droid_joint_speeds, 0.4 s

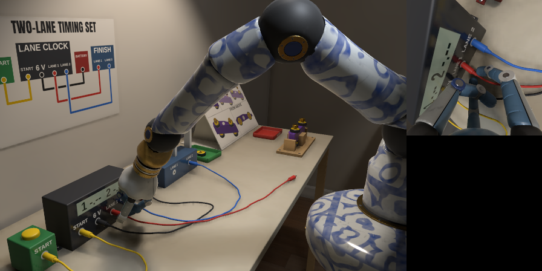R joints -50 53 -41 99 61 17 159, 636 163 44, 50 -4 -87, -86 7 -50, 21, tips 0 27 99, 13 5 144, -13 6 144. Torso joints 509. Base. Camera 131 744 475, 43 -85 -30, -89 -45 1

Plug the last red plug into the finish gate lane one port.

[0.00, 0.00, 0.00, 0.00, 0.00, 0.00, 0.00, 0.85, 0.000, 0.003, 0.007, -0.004, -0.001, 0.000, 0.005, 0.000, 0.003, 0.000, 0.000, 0.000, 0.000]
